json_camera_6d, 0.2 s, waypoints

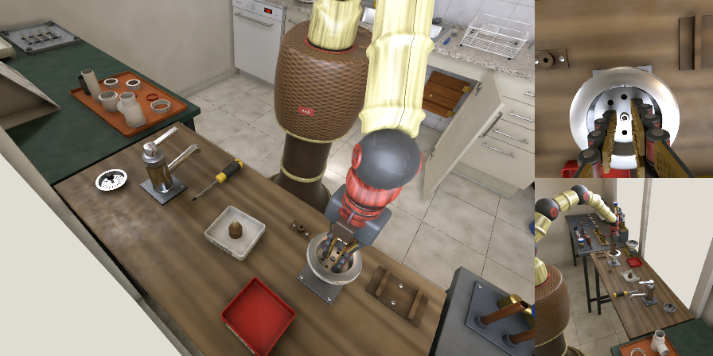R 141 163 557, -6 68 73, 75 52 -42, 16. Base. Camera 621, 6 -68 -73
{"arm": {"position": [0.141, 0.163, 0.557], "rotation": [0.662, -0.522, 0.539, 0.747, 0.517, -0.417], "gripper": 0.016}, "base": [0.000, 0.000, 0.000]}

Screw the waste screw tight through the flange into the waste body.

{"arm": {"position": [0.142, 0.163, 0.557], "rotation": [0.210, -0.705, 0.678, 0.976, 0.192, -0.103], "gripper": 0.016}, "base": [0.000, 0.000, 0.000]}
